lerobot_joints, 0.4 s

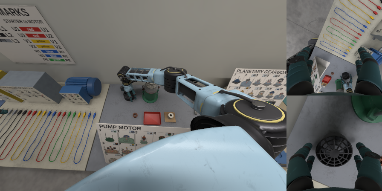R joints 62 15 -85 52 -110 72 28, 551 -116 37, -1 0 -100, -98 -20 1, 107, tips 19 -62 131, 19 61 131, -19 62 131, -19 -62 131. L joints 136 83 -123 113 -80 100 29, 399 384 353, 0 0 -100, 100 0 0, 112, tips 19 66 131, 19 -66 131, -19 -66 131, -19 66 131. Torso joints 848. Base. Head -26 57. Camera 117 -29 684, 48 -24 -84, -43 -90 0
{"right_j1.pos": 62.1, "right_j2.pos": 14.7, "right_j3.pos": -84.6, "right_j4.pos": 52.0, "right_j5.pos": -110.2, "right_j6.pos": 72.3, "right_j7.pos": 27.9, "right_grip.pos": 96, "right_thumb_x.pos": 18.9, "right_thumb_y.pos": -61.9, "right_thumb_z.pos": 131.5, "right_index_x.pos": 18.6, "right_index_y.pos": 61.5, "right_index_z.pos": 131.5, "right_middle_x.pos": -18.6, "right_middle_y.pos": 62.0, "right_middle_z.pos": 131.2, "right_ring_x.pos": -18.6, "right_ring_y.pos": -61.8, "right_ring_z.pos": 131.0, "left_j1.pos": 136.3, "left_j2.pos": 82.6, "left_j3.pos": -122.9, "left_j4.pos": 112.8, "left_j5.pos": -79.9, "left_j6.pos": 100.0, "left_j7.pos": 29.5, "left_grip.pos": 100, "left_thumb_x.pos": 18.6, "left_thumb_y.pos": 66.1, "left_thumb_z.pos": 131.0, "left_index_x.pos": 18.6, "left_index_y.pos": -66.1, "left_index_z.pos": 131.0, "left_middle_x.pos": -18.6, "left_middle_y.pos": -66.1, "left_middle_z.pos": 131.0, "left_ring_x.pos": -18.6, "left_ring_y.pos": 66.1, "left_ring_z.pos": 131.0, "t1.pos": 847.7, "forward.pos": 0.0, "left.pos": 0.0, "turn_left.pos": 0.0, "pan.pos": -25.8, "tilt.pos": 57.3}

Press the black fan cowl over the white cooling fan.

{"right_j1.pos": 61.8, "right_j2.pos": 14.5, "right_j3.pos": -84.8, "right_j4.pos": 51.6, "right_j5.pos": -110.5, "right_j6.pos": 71.6, "right_j7.pos": 27.8, "right_grip.pos": 96, "right_thumb_x.pos": 18.9, "right_thumb_y.pos": -62.1, "right_thumb_z.pos": 131.4, "right_index_x.pos": 18.6, "right_index_y.pos": 61.8, "right_index_z.pos": 131.3, "right_middle_x.pos": -18.6, "right_middle_y.pos": 61.6, "right_middle_z.pos": 131.4, "right_ring_x.pos": -18.6, "right_ring_y.pos": -62.2, "right_ring_z.pos": 130.9, "left_j1.pos": 136.3, "left_j2.pos": 82.6, "left_j3.pos": -122.9, "left_j4.pos": 112.8, "left_j5.pos": -79.9, "left_j6.pos": 100.0, "left_j7.pos": 29.5, "left_grip.pos": 100, "left_thumb_x.pos": 18.6, "left_thumb_y.pos": 66.1, "left_thumb_z.pos": 131.0, "left_index_x.pos": 18.6, "left_index_y.pos": -66.1, "left_index_z.pos": 131.0, "left_middle_x.pos": -18.6, "left_middle_y.pos": -66.1, "left_middle_z.pos": 131.0, "left_ring_x.pos": -18.6, "left_ring_y.pos": 66.1, "left_ring_z.pos": 131.0, "t1.pos": 847.7, "forward.pos": 0.0, "left.pos": 0.1, "turn_left.pos": 0.0, "pan.pos": -25.6, "tilt.pos": 57.3}
